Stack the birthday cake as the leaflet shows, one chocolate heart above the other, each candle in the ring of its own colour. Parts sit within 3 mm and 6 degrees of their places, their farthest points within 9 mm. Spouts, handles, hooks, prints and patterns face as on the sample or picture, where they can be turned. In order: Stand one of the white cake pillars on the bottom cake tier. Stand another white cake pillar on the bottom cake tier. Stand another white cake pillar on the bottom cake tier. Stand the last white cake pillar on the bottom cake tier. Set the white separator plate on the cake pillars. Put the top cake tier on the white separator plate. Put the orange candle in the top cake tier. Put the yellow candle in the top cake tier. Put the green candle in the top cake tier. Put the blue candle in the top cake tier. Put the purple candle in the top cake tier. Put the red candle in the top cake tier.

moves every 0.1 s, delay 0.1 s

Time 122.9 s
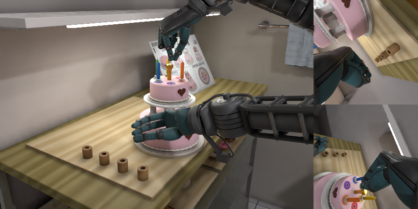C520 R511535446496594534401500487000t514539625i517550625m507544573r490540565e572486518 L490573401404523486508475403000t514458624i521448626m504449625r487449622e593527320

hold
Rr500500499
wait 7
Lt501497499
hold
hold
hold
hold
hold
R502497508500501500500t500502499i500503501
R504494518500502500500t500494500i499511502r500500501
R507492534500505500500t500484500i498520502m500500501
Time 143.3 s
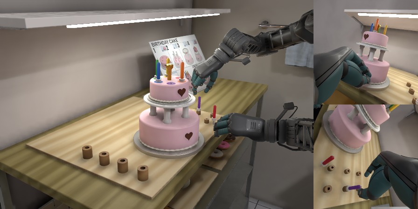C520 R543580510484594530411500454021t515521624i515572625m507544574r490540566e626545579 L549588447452550572586543527000t514458624i521448625m504449625r487449622e581542337

hold
R500501501t500504500i500496500
R499508503
R499516505501500501500t500504500i500496500
R498520506t500503500i500496500
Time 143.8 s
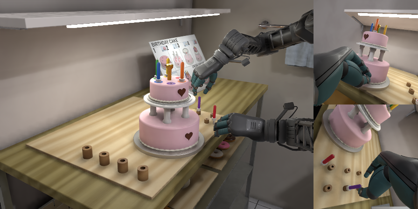C520 R543584512484594531411500454016t515525624i515568625m507544574r490540566e627545580 L549588447452550572586543527000t514458624i521448625m504449625r487449622e581542337

R498519505500500500500t500503500i500496500
R498514504t500503500i500496500
R499510502t500503500i500496500 L500500500
R500506501t500503500i500496500
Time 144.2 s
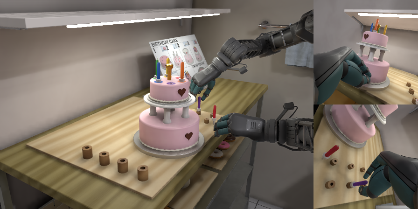C520 R542589513484594531411500454011t515528624i516564625m507544574r490540566e629546580 L549588447452550572586543527000t514458624i521448625m504449625r487449622e581542337

Rt500503500i500496500
Rt499498500i500495500
Ri500495500
Rt500497500i501495500
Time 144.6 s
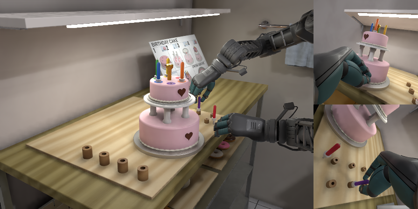C520 R542590513484594530411500454008t515528624i516559625m507544574r490540566e629546580 L549588447452550572586543527000t514458624i521448625m504449625r487449622e581542337

Ri501495500
Ri500495500
Ri500495500
Rt500503500i500498499
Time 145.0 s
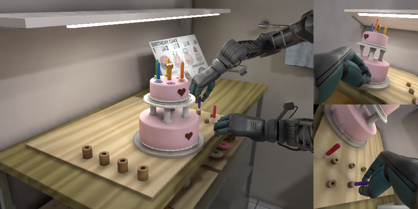C520 R542590513484594530411500454006t515527624i516553626m507544574r490540566e629546580 L549588447452550572586543527000t514458624i521448625m504449625r487449622e581542337

Rt500504500i500498499
Rt500505500i501498499
Rt500503499i500497499
Rt500507498i501494498m500500499r500500498
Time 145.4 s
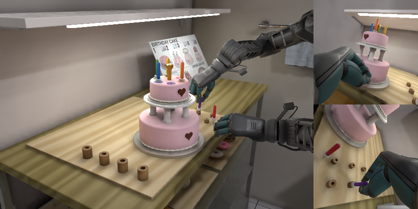C520 R542590513484594530411500454003t515528624i517550625m507544574r490540566e629546580 L549588447452550572586543527000t514458624i521448625m504449625r487449622e581542337

Rt501512497i502490496m500500497r500500497
Rt501513497i502489496
Rm500500497r500500497
R500500500i501491497m500500497r500500497
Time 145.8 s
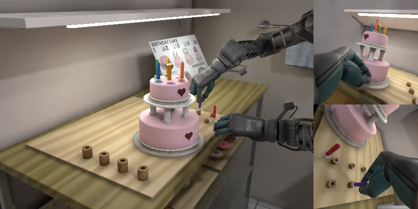C520 R542590513484594530411500454002t515529624i517548625m507544571r490540563e629546580 L549588447452550572586543527000t514458624i521448625m504449625r487449622e581542337

Rt501509498i500495498m500500497
R500498500t501506498i500498499m500500497r500500497
R500495500t501506499m500500497r500501498
R499489499
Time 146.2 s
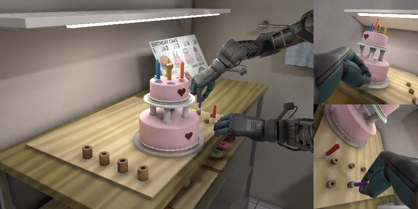C520 R542589513484594530411500454003t515528624i517548625m507544567r490540560e629546580 L549588447452550572586543527000t514458624i521448625m504449625r487449622e581542337

R498482496500501500500
R495475489
R490468481500503500500
R486463473500504500500
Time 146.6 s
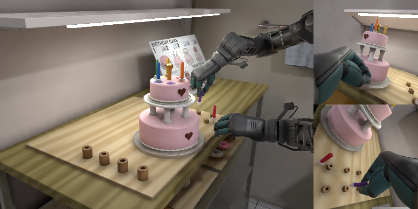C520 R539577508485594531410500457003t515528625i517548625m507544566r490541559e622548577 L549588447452550572586543527000t514458624i521448625m504449625r487449622e581542337

R483460467500505500500e449508472
R482460464501505500500e443491472
R482459464501506500500t502508498m500500501e442475473
R482459464500506500500e446466472
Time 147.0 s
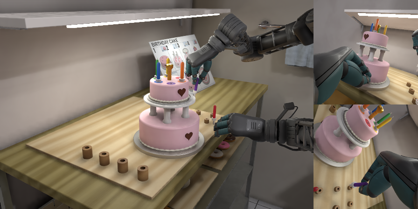C520 R533563495487594532407500463003t515528625i517548625m507544566r490541559e600546565 L549588447452550572586543527000t514458624i521448625m504449625r487449622e581542337

R481458464500506500500e451459472
R481458464500505500500e457454471
R481458464500505501500e463451469
R482459463500506501500e468452466
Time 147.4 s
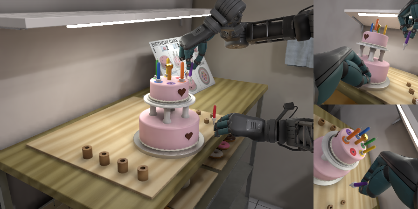C520 R525546479490594533405500470003t515528624i517548625m507544567r490541559e582527553 L549588447452550572586544527000t514458624i521448625m504449625r487449622e581542337

R482459463500506500500e472454461
R481460463499506500500e478453459
R480462462499506501500e482461457
R481471462500505501500e485473455
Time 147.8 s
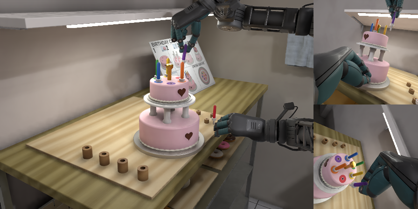C520 R517529464493594533402500479003t515528624i517548625m507544567r490541559e572509536 L549588447452550572586544527000t514458624i521448625m504449625r487449622e581542337

R482486463500505500500
R483502467500505500500
R486518473500504501500t501509498i500497499m500500499r500501500e495497473
R489526481500503501500t501508498i500498499m500500498r500501499e497498482
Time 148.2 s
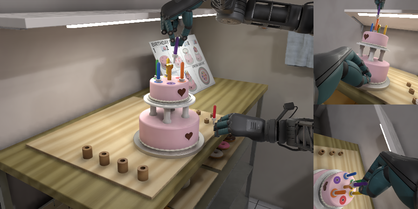C520 R511529450495594534401500486003t515528624i517548625m507544567r490541559e568504520 L549588447452550572586543527000t514458624i521448625m504449625r487449622e581542337

R493523489t501509498i500497499e498502490
R496514494t501508498i500497499e499504496
R498508498t501507498i500498499e499503498
Rm500500501r500500501
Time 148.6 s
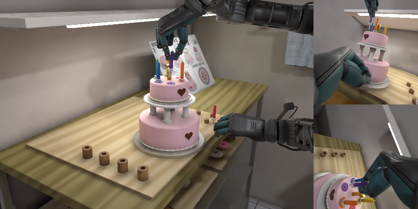C520 R509536446496594534401500487002t515529624i517549625m507544565r490542558e567505517 L549588447452550572586543527000t514458624i521448625m504449625r487449622e581542337

R500500500t501506499
hold
hold
R500501500499501498500
